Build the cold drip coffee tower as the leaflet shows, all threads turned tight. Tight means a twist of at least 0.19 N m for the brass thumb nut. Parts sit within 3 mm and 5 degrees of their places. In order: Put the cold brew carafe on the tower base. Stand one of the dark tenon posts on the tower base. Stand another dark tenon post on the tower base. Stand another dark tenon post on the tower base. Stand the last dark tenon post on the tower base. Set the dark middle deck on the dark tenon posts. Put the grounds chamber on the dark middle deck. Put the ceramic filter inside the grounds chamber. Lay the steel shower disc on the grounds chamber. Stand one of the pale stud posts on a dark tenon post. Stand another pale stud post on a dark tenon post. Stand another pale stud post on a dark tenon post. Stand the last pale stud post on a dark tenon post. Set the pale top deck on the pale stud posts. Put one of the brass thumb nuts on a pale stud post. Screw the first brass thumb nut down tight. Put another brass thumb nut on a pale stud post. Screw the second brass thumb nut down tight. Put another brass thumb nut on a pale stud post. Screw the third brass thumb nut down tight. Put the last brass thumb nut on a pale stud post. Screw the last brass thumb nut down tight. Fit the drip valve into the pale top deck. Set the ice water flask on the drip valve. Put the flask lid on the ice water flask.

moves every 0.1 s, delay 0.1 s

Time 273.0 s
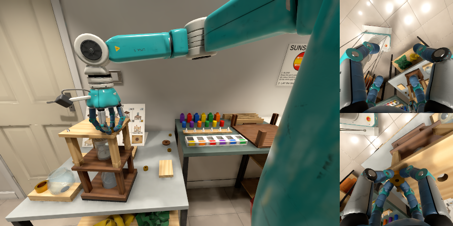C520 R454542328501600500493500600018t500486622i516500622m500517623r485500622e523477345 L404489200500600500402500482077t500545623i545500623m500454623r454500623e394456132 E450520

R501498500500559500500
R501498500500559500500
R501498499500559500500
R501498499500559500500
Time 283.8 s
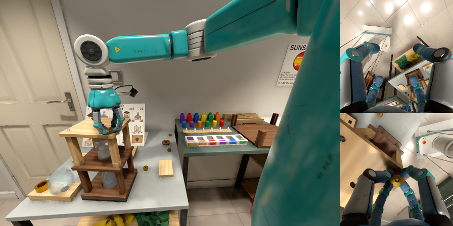C520 R453542328500600500475500403018t500486622i516500622m500517622r485500622e523478345 L404489200500600500402500482077t500545623i545500623m500454623r454500623e394456132 E450520

Ri460502464r540502462
Ri460502464r540502462
Ri460502464m501459462r540502462
Ri460502464m501459462r540502462
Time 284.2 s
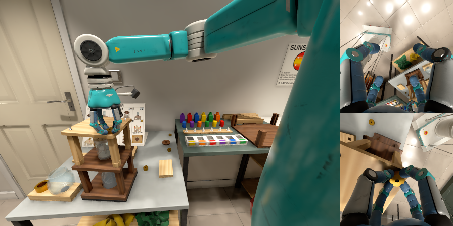C520 R454542328501600499456500410018t500486622i516500622m500517622r485500622e523479345 L404489200500600500402500482077t500545623i545500623m500454623r454500623e394456132 E450520

Ri460502464m501459462r540502462
Ri460502464m501459462r540502462
R501499500500502500500i460502464m501459462r540502462
R501499500500510500500i460502464m501459462r540502462
R501499500500519500500i460502464m501459462r540502462
R501499499500523500500i460502464m501459462r540502462
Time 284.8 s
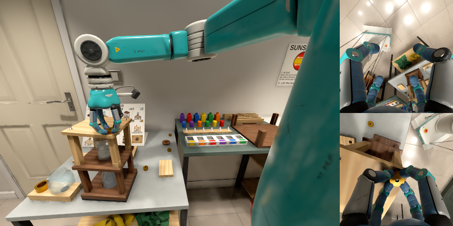C520 R454542328501600499447500415018t500486622i516500622m500517622r485500622e523479345 L404489200500600500402500482077t500545623i545500623m500454623r454500623e394456132 E450520

R500499499500521500500i460502464m501459462r540502463
R500499500500513500500i460502464m501459462r540502463
Ri460502464m501459462r540502463
R501499500500502500500i460502464m501459462r540502463
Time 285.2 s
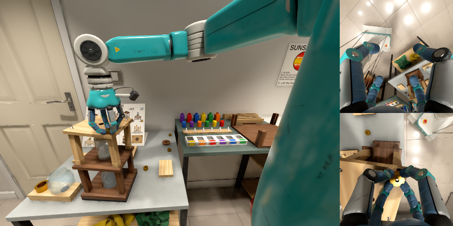C520 R454542328501600500429500430018t500486622i516500622m500517622r485500622e523479345 L404489200500600500402500482077t500545623i545500623m500454623r454500623e394456132 E450520

Ri460502464m501459462r540502463
Ri460502464m501459462r540502463
Rt500524484i467502475m501465474r533502474
Rt500509496i487501494m500486494r513501494
Rt500499500i501500500m500501500r499500500
Rt500498500i502500500m500502500r498500500
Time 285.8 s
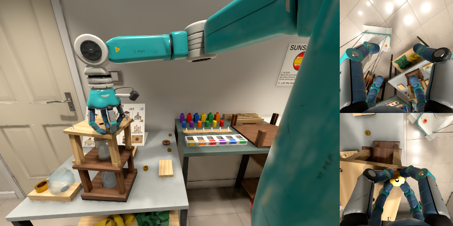C520 R454542328501600500428500430020t500485623i517500622m500518623r484500623e523479345 L404489200500600500402500482077t500545623i545500623m500454623r454500623e394456132 E450520

Rt500497500i503500500m500503500r497500500
Rt500497500i503500500m500503500r497500500
Rt500493500i506500500m500506500r493500500
Rt500493500i504500500m500505500r492500500
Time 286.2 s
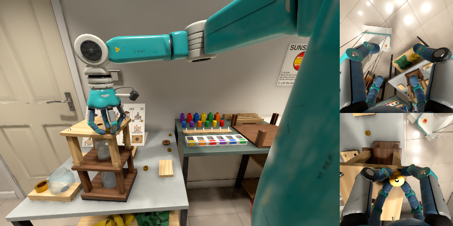C520 R454542328501600500428500431027t500481623i521500623m500521623r481500623e523479345 L404489200500600500402500482077t500545623i545500623m500454623r454500623e394456132 E450520

Rt500494500m500503500r492500500
Rt500496500r497500500
R500497500t500497500
R500489500t500500499m500499500
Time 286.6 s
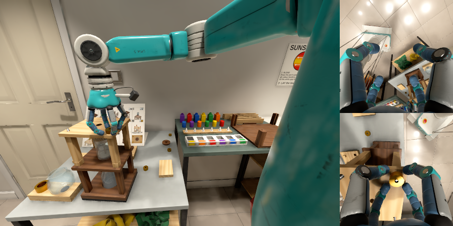C520 R454542328501600500428500431037t500474623i524500623m500525623r474500623e523479345 L404489200500600500402500482077t500545623i545500623m500454623r454500623e394456132 E450520

R500479499t500507498i492500497m500491497r508500497
R501470499t500514495i483500493m500482493r517500493
R501466499t500501500i497500499m500497499r503500499
R501468500t500495503i507500503m500507503r495500503
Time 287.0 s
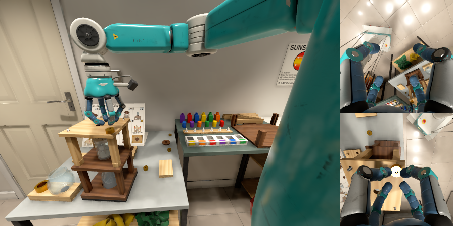C520 R454533328501600500428500431018t500483620i515500619m500514619r484500619e523475345 L404489200500600500402500482077t500545623i545500623m500454623r454500623e394456132 E450520

R501475499t500492503
R501486499
Rt500499500
hold
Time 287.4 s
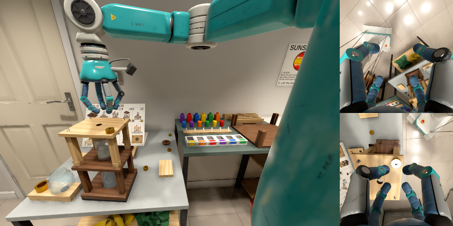C520 R454525328501600500428500431035t500475623i524500623m500524623r476500623e523470345 L404489200500600500402500482077t500545623i545500623m500454623r454500623e394456132 E450520

Rm500501500
B501500501
B507500510
B519500527
R497499501 B531501545
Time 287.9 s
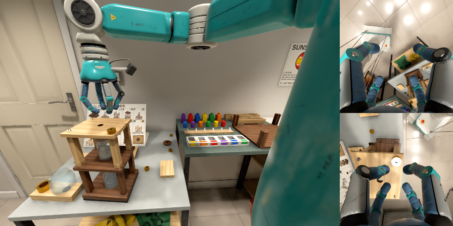C520 R454524328500600500428500431036t500475623i524500623m500525623r476500623e524470345 L404488200499600500402499482077t500545623i545500623m500454623r454500623e393456133 E450520

R494500501 L496501501 B540502558
R497500500500499500500 B544502565
R501499499 L501498499 B543504561
B537506543
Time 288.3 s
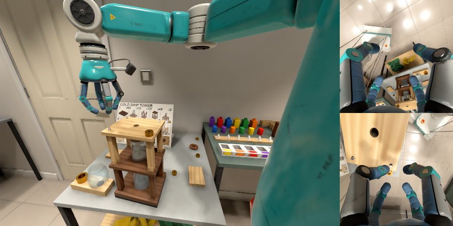C520 R453525328500600500428500430036t500475623i524500623m500525623r476500623e529470343 L404489200500600500402500482077t500545623i545500623m500454623r454500623e393456133 E450520

B526507521
R502498499 L501499499 B513509496
R506497499 L505497499
L506497498
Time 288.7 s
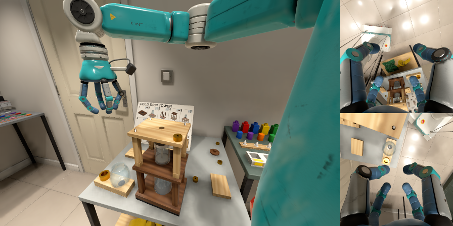C520 R454525328501600499428500430036t500475623i524500623m500525623r476500623e523470344 L404489200500600500402500482077t500545623i545500623m500454623r454500623e395455130 E450520

hold
R498499499500501500500
hold
R502499500
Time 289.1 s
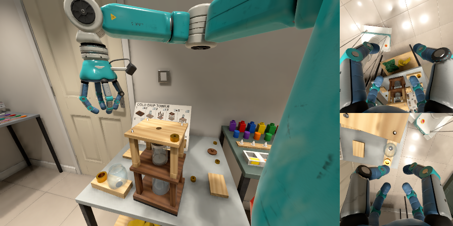C520 R454525328501600500428500431036t500475623i524500623m500525623r476500623e524470345 L404489200500600500402500482077t500545623i545500623m500454623r454500623e394456132 E450520

hold
R501498499
hold
R500499500 B500500500
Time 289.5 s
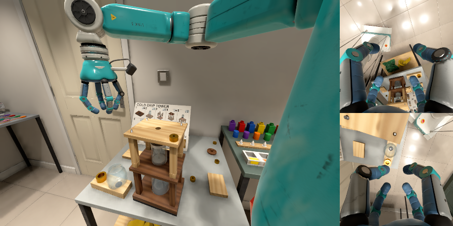C520 R454524328500600500428500431036t500475623i524500623m500525623r476500623e524470345 L404489200500600500402500482077t500545623i545500623m500454623r454500623e394456132 E450520

hold
hold
hold
hold
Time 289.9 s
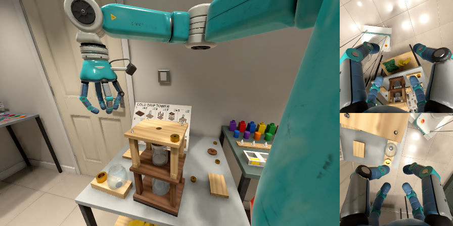C520 R454525328500600499428500431036t500475623i524500623m500525623r476500623e524470345 L404489200500600500402500482077t500545623i545500623m500454623r454500623e394456132 E450520

R503489500t500498500i502500500m500502500r497500500
R506482502
R517485507500498500500r498500500
R528493510500493500500
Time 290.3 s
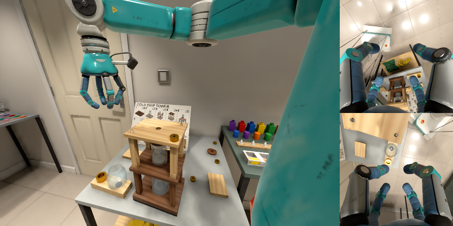C520 R455520329500600500428500430039t500474623i526500623m500526623r474500623e525468345 L404489200500600500402500482077t500545623i545500623m500454623r454500623e394456132 E450520

R530499511500481500500
R526501510500469500500
R526503510500463500500
R529504512500462500500
